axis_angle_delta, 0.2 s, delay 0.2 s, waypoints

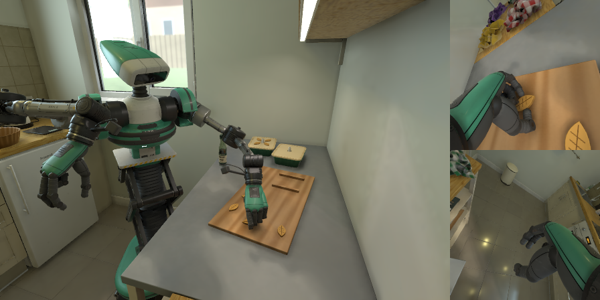R 542 -304 229, 1 0 -100, 45 -89 0, 40, tips 15 20 124, 24 74 125, 6 74 125, -10 40 66, -22 39 59. L 643 177 8, 0 0 -100, -84 54 0, 15, tips 17 -25 106, 18 -68 107, 6 -44 75, -10 -40 67, -21 -39 60. Base. Camera 1144 -247 540, -78 50 -36, 54 84 0

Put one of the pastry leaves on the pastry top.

right position: 0.1 0.1 -0.1; gripper: 4.0; thumb: 0.0 0.0 0.0; middle: 0.0 0.0 0.0; ring: 0.0 0.0 0.0; little: 0.0 0.0 0.0
left position: -0.1 0.0 -0.2; rotation: 0.45 0.89 -0.08 0.2; gripper: 1.2; thumb: 0.0 0.0 0.0; index: 0.0 0.4 0.0; middle: 0.1 0.0 0.0; ring: 0.0 0.0 0.0; little: 0.1 0.0 -0.1
base: 0.0 0.0 0.0
